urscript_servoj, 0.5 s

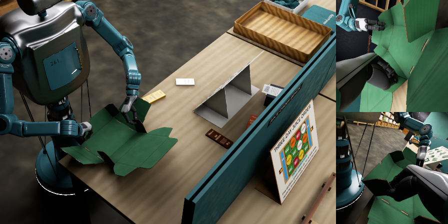R joints 30 32 -41 96 75 -80 -51, 364 -124 870, -18 0 -98, 0 100 0, 0, tips 15 38 124, 21 49 125, 2 51 125. L joints 24 32 -40 100 51 -49 -67, 478 119 865, 55 1 -84, -1 100 1, 0, tips 14 -39 123, 21 -50 124, 5 -50 124. Torso joints 382. Base. Camera 1401 -850 2300, -42 57 -71, 78 63 4
servoj([0.5241, 0.5566, -0.7075, 1.6785, 1.3163, -1.3992, -0.8817]) # right
rq_move(255) # right
set_thumb([0.015, 0.038, 0.124]) # right
set_index([0.021, 0.049, 0.125]) # right
set_middle([0.002, 0.051, 0.125]) # right
servoj([0.4140, 0.5515, -0.6922, 1.7401, 0.8852, -0.8476, -1.1708]) # left
rq_move(255) # left
set_thumb([0.014, -0.039, 0.123]) # left
set_index([0.021, -0.050, 0.124]) # left
set_middle([0.005, -0.050, 0.124]) # left
set_torso([0.382])
set_base([0.000, 0.000, 0.0000])

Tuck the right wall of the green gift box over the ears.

servoj([0.7094, 0.3739, -0.7514, 1.1698, 1.4217, -1.5405, -1.0159]) # right
set_thumb([0.021, 0.075, 0.104]) # right
set_index([0.018, 0.024, 0.110]) # right
set_middle([0.005, 0.040, 0.119]) # right
servoj([0.2593, 0.5405, -0.6838, 1.7951, 0.6486, -0.6941, -1.1546]) # left
set_thumb([0.021, -0.073, 0.104]) # left
set_index([0.019, -0.029, 0.112]) # left
set_middle([0.005, -0.038, 0.117]) # left
set_torso([0.381])
set_base([0.000, 0.000, -0.0001])
